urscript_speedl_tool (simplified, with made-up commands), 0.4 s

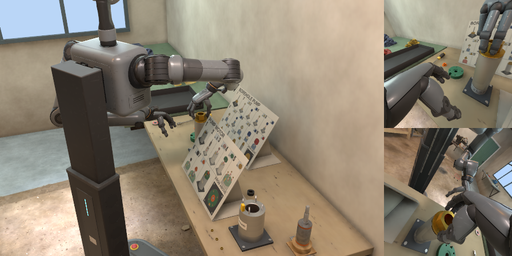R 26 850 1700, -1 100 0, -98 -1 -19, 57, tips 16 10 124, 27 83 125, 6 84 125, -13 40 65. L -134 934 1706, 50 85 -16, -31 0 -95, 79, tips 17 1 123, 28 -94 125, 6 -94 125, -13 -40 67. Base. Camera 1857, -1 48 88, 100 2 0

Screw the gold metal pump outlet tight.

right: speedl(in_tool([0.000, 0.001, -0.003, 0.00, 0.02, -1.87]), a=5)
right: rq_move(103)
right: set_thumb([0.000, 0.000, 0.000])
right: set_index([0.000, 0.000, 0.000])
right: set_middle([0.000, 0.000, 0.000])
right: set_ring([0.000, 0.000, 0.000])
left: speedl(in_tool([0.000, 0.000, 0.000, 0.00, 0.00, 0.00]), a=5)
left: rq_move(47)
left: set_thumb([0.000, 0.000, 0.000])
left: set_index([0.000, 0.000, 0.000])
left: set_middle([0.000, 0.000, 0.000])
left: set_ring([0.000, 0.000, 0.000])
set_base([0.000, 0.000, 0.000])
